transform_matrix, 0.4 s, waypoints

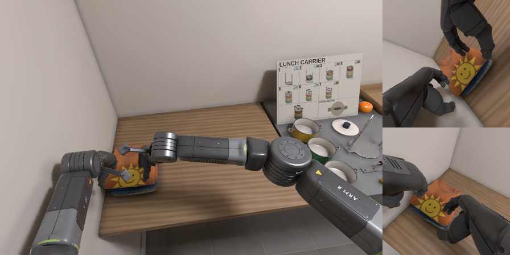R 679 66 147, 1 36 -93, 94 -31 -11, 46, tips 15 16 124, 24 78 125, 6 77 125, -10 40 66, -21 39 59. L 732 179 148, 14 24 -96, -76 65 5, 46, tips 15 -16 125, 24 -77 125, 7 -77 125, -10 -40 66, -21 -40 60. Base. Camera 215 155 764, 61 -38 -69, -56 -83 -4
right matrix: 0.328 0.945 0.010 0.679 0.881 -0.309 0.358 0.066 0.341 -0.109 -0.934 0.147; gripper: 0.046; thumb: 0.015 0.016 0.124; index: 0.024 0.078 0.125; middle: 0.006 0.077 0.125; ring: -0.010 0.040 0.066; little: -0.021 0.039 0.059
left matrix: -0.634 -0.761 0.141 0.732 -0.723 0.647 0.243 0.179 -0.276 0.052 -0.960 0.148; gripper: 0.046; thumb: 0.015 -0.016 0.125; index: 0.024 -0.077 0.125; middle: 0.007 -0.077 0.125; ring: -0.010 -0.040 0.066; little: -0.021 -0.040 0.060
base: 0.000 0.000 0.000

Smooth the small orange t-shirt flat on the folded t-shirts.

right matrix: 0.324 0.946 0.020 0.670 0.883 -0.309 0.353 0.052 0.340 -0.097 -0.936 0.147; gripper: 0.031; thumb: 0.015 0.024 0.124; index: 0.024 0.069 0.125; middle: 0.006 0.068 0.125; little: -0.021 0.039 0.060
left matrix: -0.635 -0.760 0.139 0.731 -0.722 0.647 0.244 0.179 -0.275 0.054 -0.960 0.148; thumb: 0.015 -0.016 0.124
